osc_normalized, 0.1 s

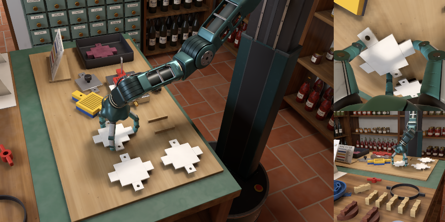R 605 -122 32, 0 0 -100, -18 98 0, 114, tips 0 -67 153, 57 33 152, -55 32 153. Base. Camera 1082 557 856, -55 -52 -65, -72 69 6

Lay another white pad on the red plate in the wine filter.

[0.000, 0.000, 0.000, 0.000, 0.000, 0.000, -0.30, 0.000, 0.000, 0.000, 0.000, 0.000, 0.000, 0.000, 0.000, 0.000, 0.000, 0.000, 0.000]
